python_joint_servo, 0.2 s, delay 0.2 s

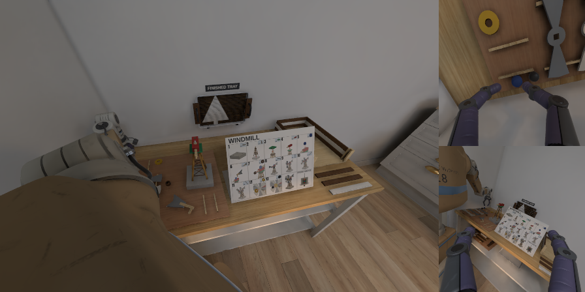R joints 41 58 -15 86 -81 54 106, 382 -259 368, 5 100 -7, 95 -2 30, 126, tips 0 -74 146, 0 74 147. L joints 8 45 85 57 -16 -102 -23, 85 774 77, 0 1 -100, -67 -74 -1, 37, tips 0 26 146, 0 -27 147. Torso joints 517. Base. Head 48 41. Camera 75 64 634, 50 56 -66, 74 -67 0
right.servo_j([0.719, 1.006, -0.263, 1.500, -1.415, 0.936, 1.844])
right.gripper.move(0.126)
right.move_thumb(0.000, -0.074, 0.146)
right.move_index(0.000, 0.074, 0.147)
left.servo_j([0.137, 0.785, 1.487, 0.987, -0.281, -1.773, -0.404])
left.gripper.move(0.037)
left.move_thumb(0.000, 0.026, 0.146)
left.move_index(0.000, -0.027, 0.147)
torso.move(0.517)
base.move(0.000, 0.000, 0.000)
head.move(0.837, 0.715)

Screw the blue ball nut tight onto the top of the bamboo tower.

left.servo_j([0.123, 0.800, 1.515, 0.945, -0.369, -1.759, -0.541])
left.move_thumb(0.000, 0.027, 0.146)
left.move_index(0.000, -0.026, 0.147)
